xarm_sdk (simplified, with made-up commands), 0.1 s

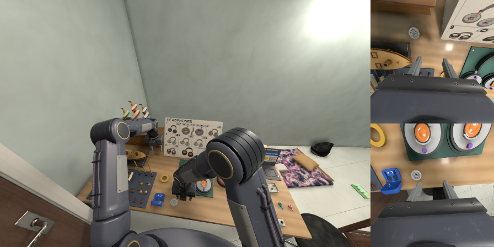R 318 48 98, 0 -1 -100, -1 -100 1, 54. L 590 281 126, -1 0 -100, -1 -100 0, 54. Base. Camera 59 12 808, 77 9 -63, 12 -99 0
right.set_servo_cartesian([317.5, 48.2, 97.8, 179.7, 0.3, -0.4])
right.set_gripper_position(414)
left.set_servo_cartesian([589.5, 280.7, 125.6, 179.7, 0.5, -0.8])
left.set_gripper_position(414)
base.move(0.0, 0.0, 0.0)

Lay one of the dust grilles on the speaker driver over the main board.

right.set_servo_cartesian([317.6, 96.1, 77.1, 180.1, 0.2, -0.3])
left.set_servo_cartesian([623.3, 327.9, 117.2, 179.8, 0.2, -0.6])
base.move(-0.1, 0.0, 0.0)
